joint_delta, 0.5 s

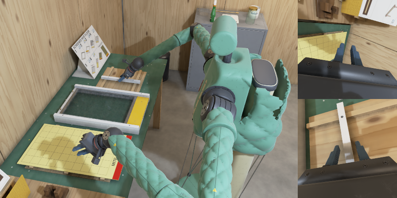R joints 65 77 -89 113 -145 42 62, 748 -499 39, 67 -1 -74, -1 -100 0, 46. L joints 20 93 -23 134 43 -50 -28, 662 468 306, 82 0 -58, 58 0 82, 20. Torso joints 712. Base. Camera 217 1207 1244, 14 -77 -62, -98 -19 2

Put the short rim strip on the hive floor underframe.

R497500501500491497506468 L500500500500500500500500 B500500500
